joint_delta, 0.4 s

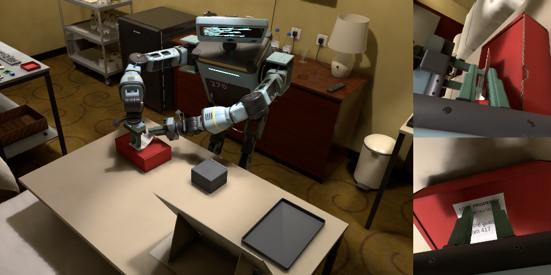R joints 123 27 -106 67 -80 79 55, 632 -214 90, 1 0 -100, -29 -96 0, 30. L joints 118 7 -119 88 137 21 66, 555 -178 123, 40 -89 -23, -33 9 -94, 16. Torso joints 399. Base. Camera 1770 750 1109, -74 -38 -56, -48 88 3

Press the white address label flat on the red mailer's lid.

R505504501510502505505499 L506611521590450467505515 B500500500
